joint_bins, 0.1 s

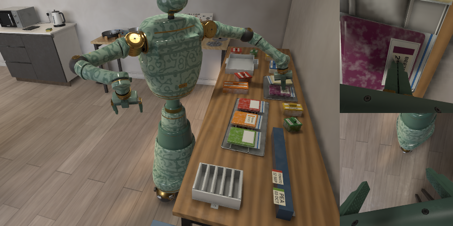R joints 51 83 -53 115 144 -124 100, 294 -397 1094, -31 14 -94, 42 91 0, 110. L joints 15 78 -40 60 103 -55 -55, 327 710 907, 18 15 -97, 71 66 23, 0. Torso joints 448. Base. Camera 1246 -640 1702, -75 37 -55, 47 88 -6

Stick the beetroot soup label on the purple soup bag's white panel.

128 128 128 128 128 128 128 255 128 128 128 128 128 128 128 33 128 128 128 128
